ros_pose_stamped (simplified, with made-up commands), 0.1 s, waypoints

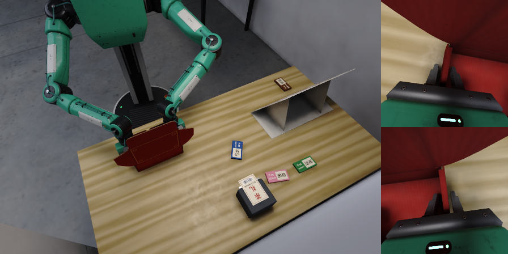R 753 -69 804, 37 2 -93, 20 -98 6, 30. L 720 156 806, 35 8 -93, 18 -98 -2, 30. Base. Camera 1278 97 1777, -54 12 -83, 27 96 -3
right_pose: {position: {x: 0.7526, y: -0.0689, z: 0.8039}, orientation: {x: 0.976, y: 0.105, z: 0.188, w: 0.012}}
right_gripper: {position: 0.0303}
left_pose: {position: {x: 0.7204, y: 0.1559, z: 0.8064}, orientation: {x: -0.979, y: -0.086, z: -0.184, w: 0.025}}
left_gripper: {position: 0.0299}
base: {forward: 0.0000, left: 0.0000, turn_left: 0.000}

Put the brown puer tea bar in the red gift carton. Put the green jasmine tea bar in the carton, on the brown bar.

right_pose: {position: {x: 0.7524, y: -0.0695, z: 0.8027}, orientation: {x: 0.977, y: 0.105, z: 0.186, w: 0.011}}
left_pose: {position: {x: 0.7207, y: 0.1559, z: 0.8053}, orientation: {x: -0.979, y: -0.087, z: -0.182, w: 0.023}}
base: {forward: -0.0009, left: -0.0002, turn_left: 0.000}
